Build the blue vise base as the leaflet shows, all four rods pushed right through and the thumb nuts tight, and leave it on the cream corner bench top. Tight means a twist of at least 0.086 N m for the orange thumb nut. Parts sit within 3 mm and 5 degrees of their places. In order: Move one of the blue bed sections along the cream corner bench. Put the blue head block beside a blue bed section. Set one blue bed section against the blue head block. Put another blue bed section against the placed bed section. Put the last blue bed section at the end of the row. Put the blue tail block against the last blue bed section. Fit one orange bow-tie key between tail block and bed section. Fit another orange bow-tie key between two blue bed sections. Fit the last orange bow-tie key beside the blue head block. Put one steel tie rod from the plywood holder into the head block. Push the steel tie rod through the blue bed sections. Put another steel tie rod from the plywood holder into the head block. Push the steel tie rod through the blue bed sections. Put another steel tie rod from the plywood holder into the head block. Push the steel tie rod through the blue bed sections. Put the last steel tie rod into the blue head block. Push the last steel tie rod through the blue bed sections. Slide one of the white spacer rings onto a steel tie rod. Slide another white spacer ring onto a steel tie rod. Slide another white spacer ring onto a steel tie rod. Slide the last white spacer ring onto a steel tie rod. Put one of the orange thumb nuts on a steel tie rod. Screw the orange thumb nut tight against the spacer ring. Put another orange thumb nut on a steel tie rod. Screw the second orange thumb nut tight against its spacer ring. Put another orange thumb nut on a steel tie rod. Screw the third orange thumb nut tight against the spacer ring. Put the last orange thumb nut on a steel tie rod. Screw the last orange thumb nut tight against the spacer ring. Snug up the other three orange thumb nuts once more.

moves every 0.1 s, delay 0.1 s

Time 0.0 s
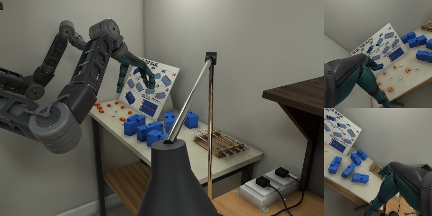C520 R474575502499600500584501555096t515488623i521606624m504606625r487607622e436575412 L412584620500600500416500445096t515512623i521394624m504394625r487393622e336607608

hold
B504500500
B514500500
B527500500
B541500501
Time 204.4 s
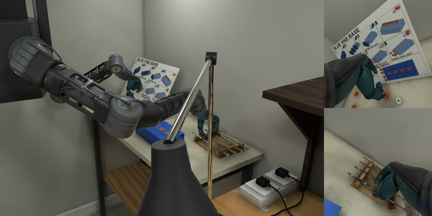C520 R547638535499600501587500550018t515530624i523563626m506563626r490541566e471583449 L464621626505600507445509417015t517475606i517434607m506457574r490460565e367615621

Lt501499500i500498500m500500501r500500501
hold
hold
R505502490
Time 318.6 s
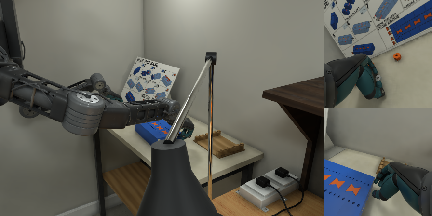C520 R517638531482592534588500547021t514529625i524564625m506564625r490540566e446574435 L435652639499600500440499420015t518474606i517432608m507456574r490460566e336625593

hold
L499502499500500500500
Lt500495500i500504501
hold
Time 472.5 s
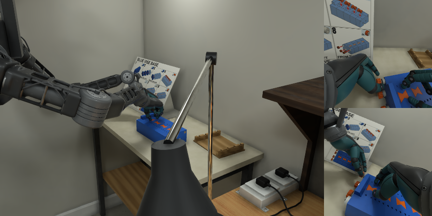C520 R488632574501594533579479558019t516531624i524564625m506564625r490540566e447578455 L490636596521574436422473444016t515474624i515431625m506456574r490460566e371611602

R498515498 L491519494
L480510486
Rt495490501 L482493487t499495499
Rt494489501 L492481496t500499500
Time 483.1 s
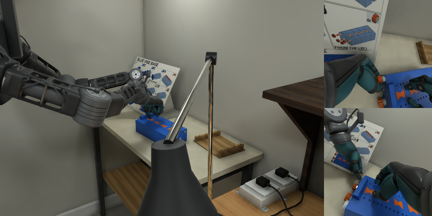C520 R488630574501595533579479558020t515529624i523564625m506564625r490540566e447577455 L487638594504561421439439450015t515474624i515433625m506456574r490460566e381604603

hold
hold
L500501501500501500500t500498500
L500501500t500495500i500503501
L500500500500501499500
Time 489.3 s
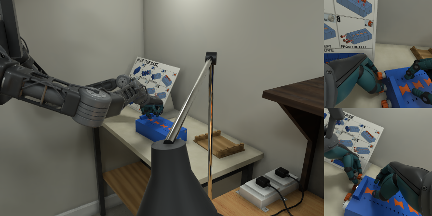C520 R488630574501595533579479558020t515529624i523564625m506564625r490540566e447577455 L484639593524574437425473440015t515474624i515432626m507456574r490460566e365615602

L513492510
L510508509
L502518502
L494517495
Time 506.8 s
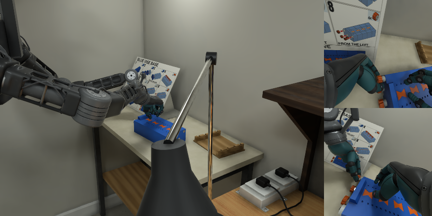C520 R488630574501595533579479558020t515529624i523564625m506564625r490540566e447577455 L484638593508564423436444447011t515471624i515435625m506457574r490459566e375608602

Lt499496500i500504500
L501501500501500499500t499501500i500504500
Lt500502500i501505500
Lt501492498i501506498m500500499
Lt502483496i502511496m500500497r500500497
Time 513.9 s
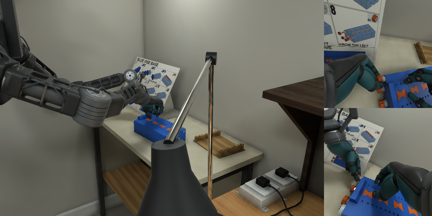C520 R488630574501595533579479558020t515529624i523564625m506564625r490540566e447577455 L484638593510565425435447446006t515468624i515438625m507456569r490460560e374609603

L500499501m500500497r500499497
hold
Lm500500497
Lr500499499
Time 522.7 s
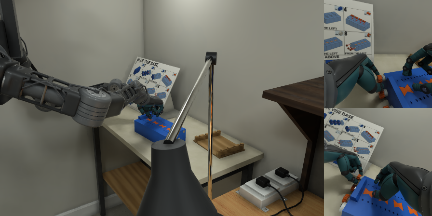C520 R488630574501595533579479558020t515529624i523564625m506564625r490540566e447577455 L485638593543577452423503437015t515474625i515432625m506457573r490460566e355619600

hold
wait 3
L494483507503500503500t500502500i500499500
L488466514505499506500
L486457519507499507500i500499500
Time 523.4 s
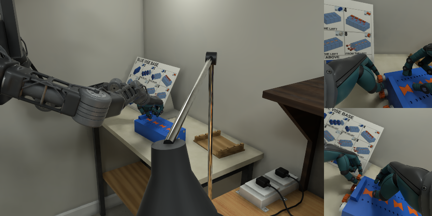C520 R488630574501595533579479558020t515529624i523564625m506564625r490540566e447577455 L484636594541578453423503437016t515474625i515431625m506456574r490460566e355618601

L487462517506499506500
L492476510504499504500
hold
hold
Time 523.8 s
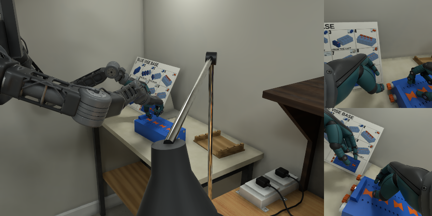C520 R488630574501594533579479558020t515529624i523564625m506564625r490540566e447577455 L478621601536584460424502435018t515476625i515430625m506456574r490460566e357615607

hold
L500500501
L498500507502500501500
L494502524509499503500e499499502
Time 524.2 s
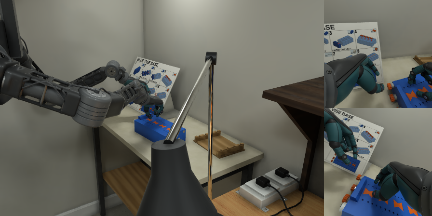C520 R488630574501595533579479558020t515529624i523564625m506564625r490540566e447577455 L478621602535585461424502435018t515476625i515430625m506456574r490460566e357615608

L487504548517497507500e499500501
L477506569523496512500e498500501
L465505585528494518500e497500503
L452503592529493523500e497499503
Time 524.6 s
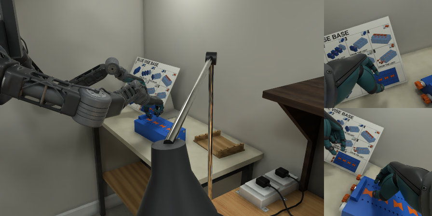C520 R488630574501595533579479558020t515529624i523564625m506564625r490540566e447577455 L468623631521597492426511433018t515476625i515430625m506456574r490460566e356614608

L441501589526493526500e497500503
L436500579521492528500e497500502
L438499564515492527500e498499502
L449497545510494522500e498499502
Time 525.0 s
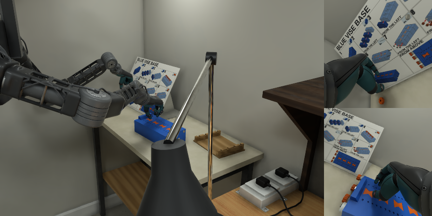C520 R488630574501595533579479558020t515529624i523564625m506564625r490540566e447577455 L445624663487597521430506429018t515476625i515430625m506456574r490460566e355615609

L466497527506496514500e498500501
L483499512503497507500
L495500503501499503500
hold
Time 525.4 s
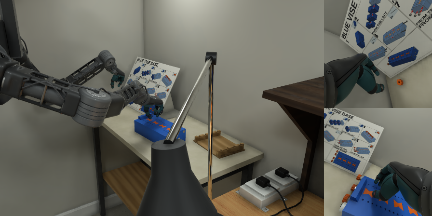C520 R488630574501595533579479558020t515529624i523564625m506564625r490540566e447577455 L432623673470591527433500426018t515476625i515430625m506456574r490460566e354614610

hold
R500489499 L501520500
R502480495500500501500 L501540499
R508482479500499503500 L500547498
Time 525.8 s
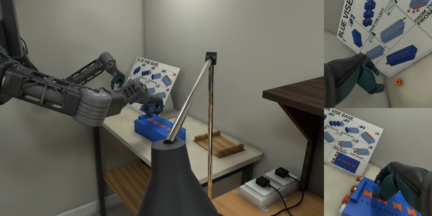C520 R488627574501594533579479558020t515529624i523564625m506564625r490540566e447576455 L432628673469591527433499426018t515476625i515430625m506456574r490460566e353615609

R514492462499499505500 L500541499
R519499449499498507500e502485460 L500525499
R520504443500498508500 L501509499
R522506441500498508500
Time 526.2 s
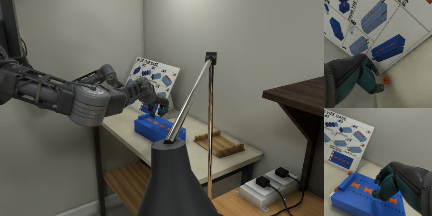C520 R494624557493595532579486560020t515529624i523564625m506564625r490540566e449571443 L432642673469591527433499426018t515476625i515430625m506456574r490460566e350618606

R521507441499497508500 L500500500
R522506441499497508500
R521508443499498508500
R515519457499499506500
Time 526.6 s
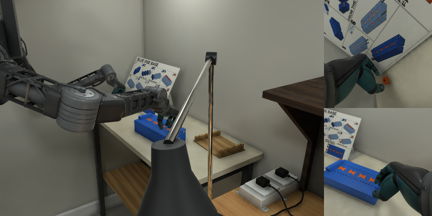C520 R503627531481593530578495562020t515529624i523564625m506564625r490540566e446568427 L432642673469591527433499426018t515476625i515430625m506456574r490460566e350618606

R508529474499499504500e495509495
R501524492500499503500e498508502
R497512502e500503503
R497504504
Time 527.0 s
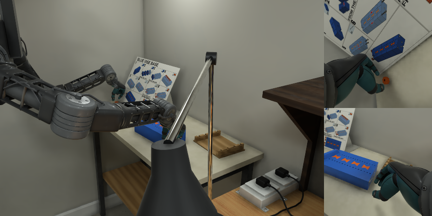C520 R506636522475592530577500563020t515529624i523564625m506564625r490540566e443571423 L432642673469591527433499426018t515476625i515430625m506456574r490460566e350618606

hold
hold
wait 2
L499505498
L499511497
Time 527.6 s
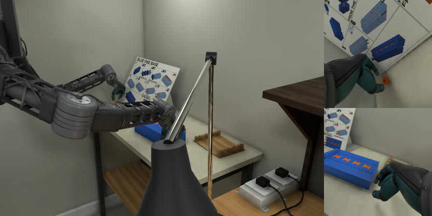C520 R505636523475592530577500563020t515529624i523564625m506564625r490540566e444571424 L432642673469591527433499426018t515476625i515430625m506456574r490460566e350618606

L499514497
L500513499
L500508500
hold
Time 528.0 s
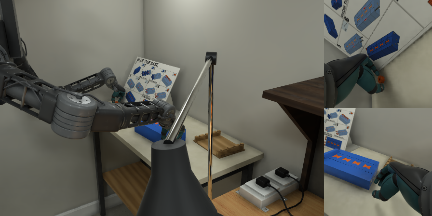C520 R505636523475592530577500563020t515529624i523564625m506564625r490540566e444571424 L432647672469591527433499426018t515476625i515430625m506456574r490460566e349619604

hold
Lt500494500i500505500
hold
Lt500494500i500505500
Lt500495500i500505500
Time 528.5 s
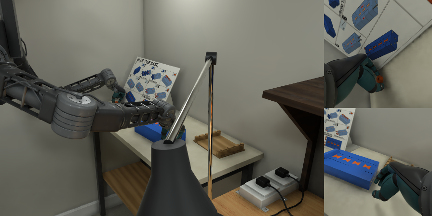C520 R505636523475592530577500563020t515529624i523564625m506564625r490540566e444571424 L432648672469591527433499426012t515472625i515434625m506456574r490460566e349619604

Lt500495500i500505500
Lt500498499i500502499
Lt501494498i501506498m500500499r500500499
Lt501491497i501509497m500500497r500500497
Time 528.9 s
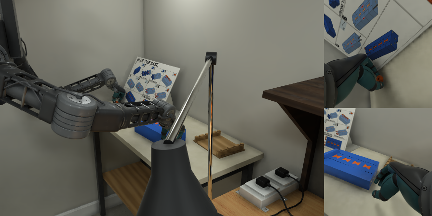C520 R505636523475592530577500563020t515529624i523564625m506564625r490540566e444571424 L432648672469591527433499426008t515469625i515436626m506456574r490460566e349619604

Li501508498
Li501509498m500500497r500500497
Lm500500497r500500497
Lm500500497
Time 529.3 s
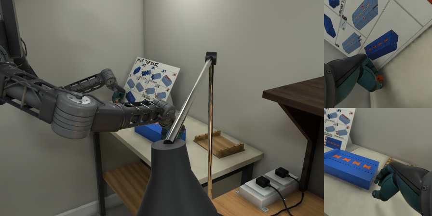C520 R505636523475592530577500563020t515529624i523564625m506564625r490540566e444571424 L432648672469591527433499426007t515468624i515437625m506456571r490460563e349619604

Lm500500497r500500497
hold
Lm500500497r500499497
L501499499500500499500
R499502502 L503492493498499498500m500500497r500499498
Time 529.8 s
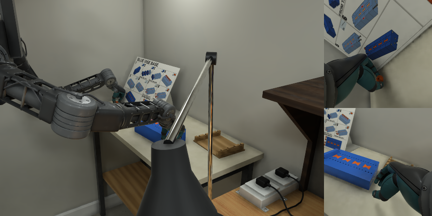C520 R505636523475592530577500563020t515529624i523564625m506564625r490540566e444571424 L432648672469591527433499426007t515468624i515437626m506456566r490459558e349619604

R499504503500500499500 L505485483494499496500
R498504504 L512485464488499491500m500499498r500499499
R497502504 L518490446482499487500e506508477
R497500503 L520493437479498485500e501507482
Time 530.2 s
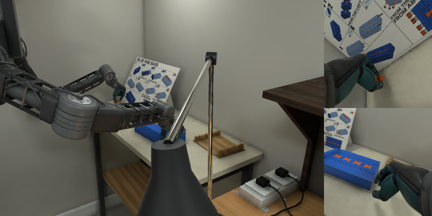C520 R504638525476592530577500564020t515529624i523564625m506564625r490540566e444572424 L437642657481598511434496425007t515468624i515437626m507455563r490458556e351621598

R498499502 L520493437478498485500e495505490
L520493438478498485500e491503495
L520494436478498484500e489503495
L520495436478498484500e488504493
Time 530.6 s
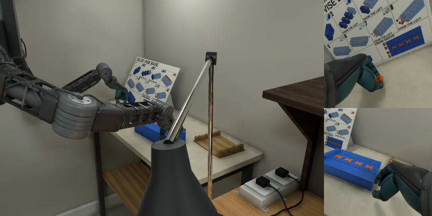C520 R504638525476592530577500563020t515529624i523564625m506564625r490540566e444571425 L446639629504598480434487426007t515468624i515437626m507455563r490457556e347622595

L521495436478498485500e489505492
L521495436478498485500e488504492
L521496436478498484500e486504493
R500500500 L520497438479498485500e486503496
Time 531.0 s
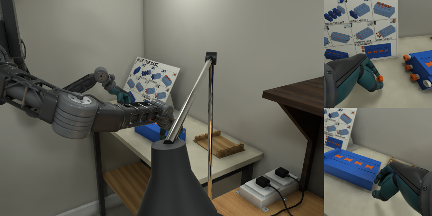C520 R504638525476592530577500563020t515529624i523564625m506564625r490540566e444572425 L454637604523586455433480429007t515468624i515437626m507455563r490457556e344624592

L519499444482498487500e490502498
L517502460488499491500e496500502
L512506477e501500501
L506504491e502500499
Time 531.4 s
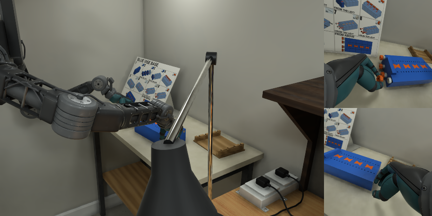C520 R504638525476592530577500563020t515529624i523564625m506564625r490540566e444572425 L463636582536570438431476432007t515468624i515437626m507455563r490457556e341625591

L502502497e501500499
hold
hold
hold
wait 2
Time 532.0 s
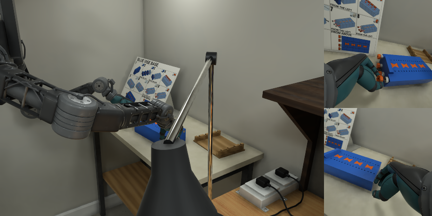C520 R504638525476592530577500563020t515529624i523564625m506564625r490540566e444572425 L463637581536570438431476432007t515468624i515437626m507455563r490457556e341625591

hold
R499500500500500501500
hold
hold
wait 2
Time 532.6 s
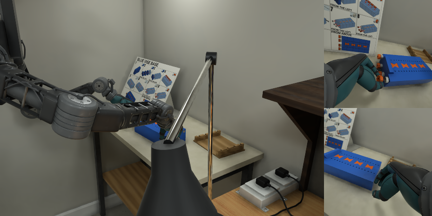C520 R504638525475592530577500563020t515529624i523564625m506564625r490540566e444572425 L463637581536570438431476432007t515468624i515437626m507455563r490457556e341625591

L502500498499501499500
L503501496499502499500
L503501496499502500500
L502500497
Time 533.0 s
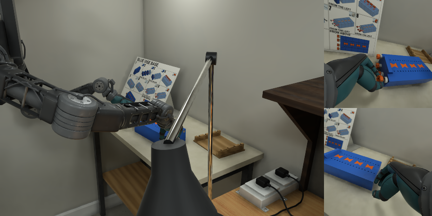C520 R503638525475592530577500563020t515529624i523564625m506564625r490540566e444572425 L464637580536569437429476434007t515468624i515437626m507455563r490457556e341625591

L502501498
L501502499
L500503499
L500504499
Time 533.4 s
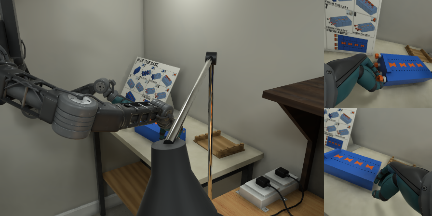C520 R504638525475592530577500563020t515529624i523564625m506564625r490540566e444572425 L465637579535569436429475434007t515468624i515437626m507455563r490457556e342625591

L501503498
hold
hold
hold
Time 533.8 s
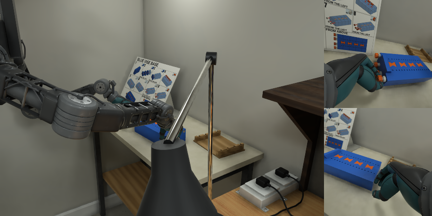C520 R504638525475592530577500563020t515529624i523564625m506564625r490540566e444572425 L465638579535568436429475434008t515468624i515438626m507455563r490457556e342625590

hold
Ri501501501
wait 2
R500501501
hold
L500501499501500499500t501490497i502511496
L499501498506500493500t501483495i503517494m500501500
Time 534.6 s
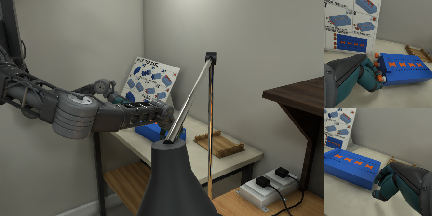C520 R504638525475592530577500563020t515529624i524563626m506564625r490540566e444572425 L465638579535569436429476434007t515469624i515438625m507455563r490457556e342625590

L498501498512500486500t502480494i503519493
Ri500502500 L497501497514500483500t503480493
L498502498514500482500r500499500
L498502498514500482500
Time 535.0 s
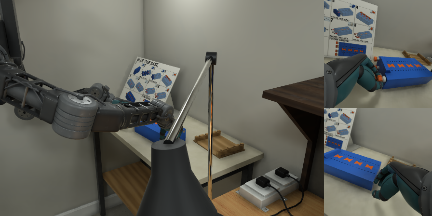C520 R504638525475592530577500563020t515529624i524564625m506564625r490540566e444572425 L465638579549570447426500432006t514468624i515438625m507455563r490457556e335626588

Ri501502500 L498502498515500482500e478500492
L499502498515500481500e481500493
L498502498514500482500t502486496i503515495
L499502498509500489500t501495499i501505499
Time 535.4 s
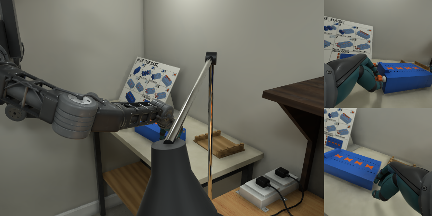C520 R504638525475592530577500563021t515529624i524564625m506564625r490540566e444572425 L465638579569563463432537437006t515468624i515438625m507455563r490457556e325626583

Lt500501500i500499500
L500501500501500499500t500503500i499497500
Ri500501501 L501500500t500505500i500496500
Ri500500501 L503497499501501509500
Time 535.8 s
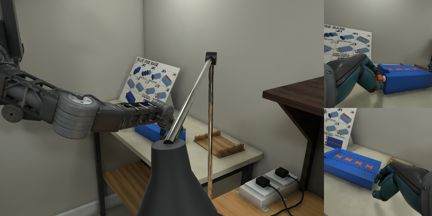C520 R504638525475592530577500563021t515529624i524565625m506564625r490540566e444572425 L465638579571561465434542438011t515471624i515434626m507455563r490457556e324626582

L504494499502502517500i500499500m500500502r500501502e519496529
L503494500502502514500m500501506r500501505
Lt500501500i499500500m500500506r500501505
Lr500501505
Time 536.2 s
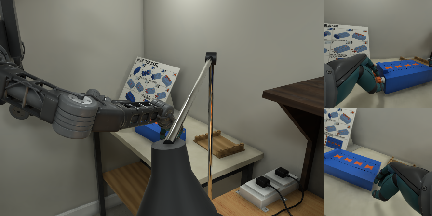C520 R504638526476592530577500563021t515529624i524564626m506564625r490540566e444572425 L466637578559573465426531440014t515473624i515433626m507456567r490458560e329625589

Ri500500499 Lm500499503r500502504
Lr500502504
Lm500500502
Lm499500502
